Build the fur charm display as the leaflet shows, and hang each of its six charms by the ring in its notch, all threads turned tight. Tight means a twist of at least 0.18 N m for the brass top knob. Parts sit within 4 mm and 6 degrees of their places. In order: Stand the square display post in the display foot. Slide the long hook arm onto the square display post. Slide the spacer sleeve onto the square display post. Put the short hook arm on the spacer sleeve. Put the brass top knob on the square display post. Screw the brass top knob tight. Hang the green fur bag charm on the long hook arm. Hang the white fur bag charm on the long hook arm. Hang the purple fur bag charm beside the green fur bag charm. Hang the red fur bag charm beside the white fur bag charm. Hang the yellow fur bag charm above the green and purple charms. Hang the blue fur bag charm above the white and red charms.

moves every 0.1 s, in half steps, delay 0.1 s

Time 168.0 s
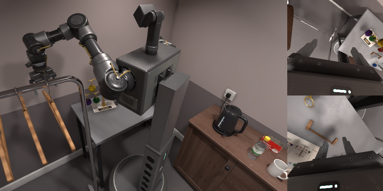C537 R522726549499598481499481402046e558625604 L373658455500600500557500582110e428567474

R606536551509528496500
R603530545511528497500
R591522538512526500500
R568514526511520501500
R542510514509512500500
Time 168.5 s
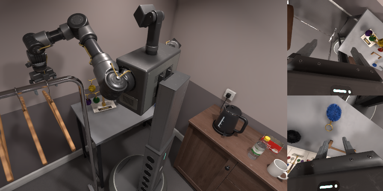C537 R545734559499599488478488403046e582624600 L373658455500600500557500582110e428567474

R519506506504506500500
R508502502
R502500501500502500500
hold
hold
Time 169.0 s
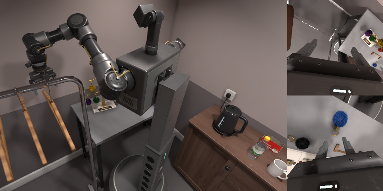C537 R551735562498600492472492404046e588623598 L373658455500600500557500582110e428567474

R497522496
R496546495
R497572494
R496580495e469558494
R498572495
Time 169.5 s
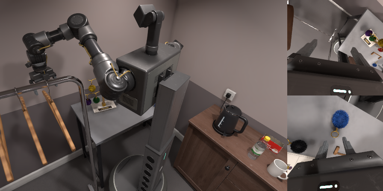C537 R550743561498600492472492404046e584628598 L373658455500600500557500582110e428567474

R498554495
R499536497502500501500
R499524497
R501514498
R500508500
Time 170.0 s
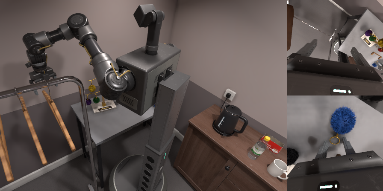C537 R550756560498600493472492404046e579638597 L373658455500600500557500582110e428567474

hold
hold
hold
hold
R500500500500502500497
R500500500500502500496
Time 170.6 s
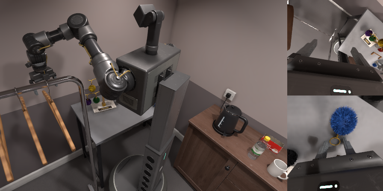C537 R550757560498600493472492404046e579638596 L373658455500600500557500582110e428567474

hold
R500500500500500500497
hold
R500500500500500500497
hold
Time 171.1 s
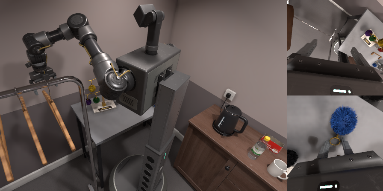C537 R550757560498600493471492405036e579638596 L373658455500600500557500582110e428567474

R500500500500500500497
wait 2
R501494498
R501470498
R500440500
R500418500
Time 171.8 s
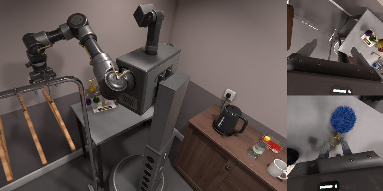C537 R550754560498600493471492405035e580637597 L373658455500600500557500582110e428567474

R498410499500498500500
R491400500499492502500
R478394499498486504500
R447404496499476506500
R417420493501470507500e447484521
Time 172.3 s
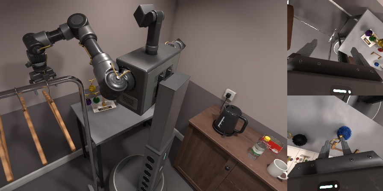C537 R547730560496600492477491403035e589623597 L373658455500600500557500582110e428567474

R397434492503468506500e408496531
R388436491507468508500e388496530
R388438489510468508500
R391438486512470507500
R394436485517474507500
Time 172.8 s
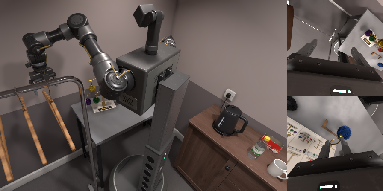C537 R522713558491599495505496400035e569620603 L373658455500600500557500582110e428567474

R395434488518476508500e332450499
R393432487521476507500e306402483
R396432486525478505500e284364450
R397428489530480503500e291356420
R399430488534482500500e317382397
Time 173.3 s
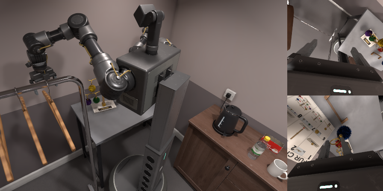C537 R496697555485598511525514404035e525603601 L373658455500600500557500582110e428567474

R399432485537482500500e342404384
R401440485537484500500e361408362
R413454489535486499500e388424368
R430470491529490498500e419454390
R455486491520494497500e449480426
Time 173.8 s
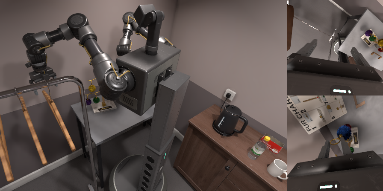C537 R471682552482590539538543418035e483576567 L373658455500600500557500582110e428567474

R473494495513498498500e467488448
R489500499e484494471
R497500501
hold
hold
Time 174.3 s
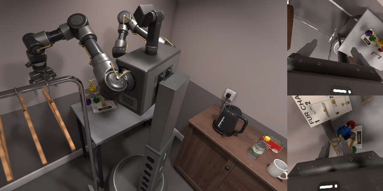C537 R467681551483588544539547421035e479574560 L373658455500600500557500582110e428567474

hold
R473502487503496506495
R448506474508492511500
R444512469507492508495
R458514477503496504504
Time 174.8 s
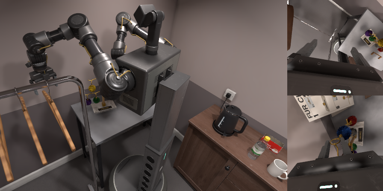C537 R461682548478586546539551423034e476576557 L373658455500600500557500582110e428567474

R475514487
R490512497
hold
hold
hold
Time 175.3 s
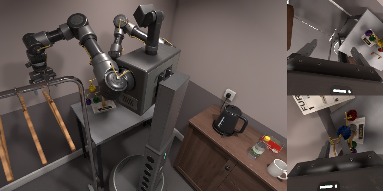C537 R457685546476586546540551424034e473579553 L373658455500600500557500582110e428567474

R499500497
hold
hold
hold
R502498501500500500512
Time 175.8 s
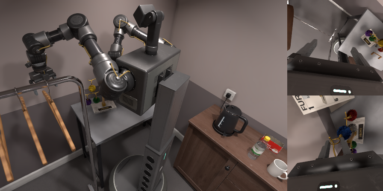C537 R456685546476586546540551424034e473580553 L373658455500600500557500582110e428567474

hold
hold
hold
R499496497
R505476487e498458462
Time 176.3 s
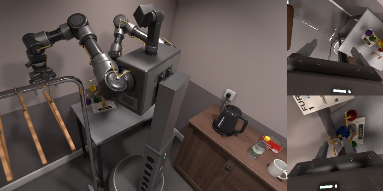C537 R457684546476586546540551424046e473579553 L373658455500600500557500582110e428567474

R514452474e501430444
R521432461
R522422455
R525416454
R525412454
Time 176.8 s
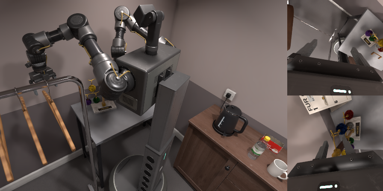C537 R460670538476586546540552424046e475565543 L373658455500600500557500582110e428567474

R526410453
R525412454
R517442468
R508476486
hold
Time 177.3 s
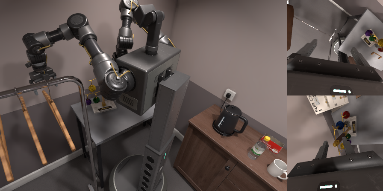C537 R466652528476586546540552424046e484545534 L373658455500600500557500582110e428567474

hold
hold
hold
hold
hold
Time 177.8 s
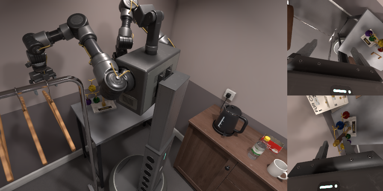C537 R465652529476586546540551424046e484545534 L373658455500600500557500582110e428567474

hold
hold
hold
hold
hold
